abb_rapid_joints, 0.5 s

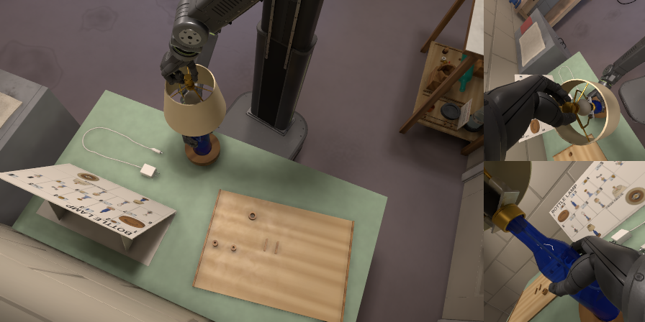R joints -3 -5 -5 55 128 -46 -56, 431 1 130, 23 97 -3, 97 -23 0, 48, tips 13 6 104, 18 67 105, 3 67 106, -11 69 102, -24 71 92. L joints 134 3 -142 109 -41 23 173, 428 -13 428, -11 29 -95, -36 88 31, 20, tips 13 -22 105, 20 -55 106, 6 -54 106, -9 -34 55, -18 -33 50. Torso joints 932. Base. Camera 789 371 1126, -33 -20 -92, -56 83 2
T_ROB_R: MoveAbsJ [-2.9,-4.7,-5.0,54.9,127.9,-46.0,-56.5], vmax, fine, tool0;
T_ROB_R: g_MoveTo 48.2;
T_ROB_R: Set_thumb [12.7,6.3,104.3];
T_ROB_R: Set_index [17.8,66.9,105.4];
T_ROB_R: Set_middle [3.1,67.3,105.6];
T_ROB_R: Set_ring [-10.8,69.0,102.3];
T_ROB_R: Set_little [-23.8,71.3,91.5];
T_ROB_L: MoveAbsJ [134.0,2.6,-141.9,108.7,-41.3,23.1,172.6], vmax, fine, tool0;
T_ROB_L: g_MoveTo 20.2;
T_ROB_L: Set_thumb [12.8,-21.6,105.3];
T_ROB_L: Set_index [19.9,-54.5,105.7];
T_ROB_L: Set_middle [5.6,-54.2,105.7];
T_ROB_L: Set_ring [-8.5,-33.8,55.5];
T_ROB_L: Set_little [-18.3,-33.1,50.2];
Set_torso [931.5];
Set_base [0.0,0.0,0.0];

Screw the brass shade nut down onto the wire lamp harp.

T_ROB_R: MoveAbsJ [-2.9,-4.6,-5.0,54.8,128.0,-46.0,-56.3], vmax, fine, tool0;
T_ROB_R: g_MoveTo 33.7;
T_ROB_R: Set_thumb [11.1,23.4,103.3];
T_ROB_R: Set_index [17.0,57.8,104.5];
T_ROB_R: Set_middle [3.2,63.3,105.0];
T_ROB_R: Set_ring [-10.5,66.7,101.5];
T_ROB_R: Set_little [-23.5,67.7,92.3];
T_ROB_L: MoveAbsJ [117.1,12.9,-123.7,99.8,-48.2,49.3,125.2], vmax, fine, tool0;
T_ROB_L: g_MoveTo 3.4;
T_ROB_L: Set_thumb [14.2,-38.5,100.5];
T_ROB_L: Set_index [18.8,-45.7,103.4];
T_ROB_L: Set_middle [4.9,-47.4,103.2];
T_ROB_L: Set_ring [-8.5,-33.8,52.1];
T_ROB_L: Set_little [-16.8,-33.1,46.8];
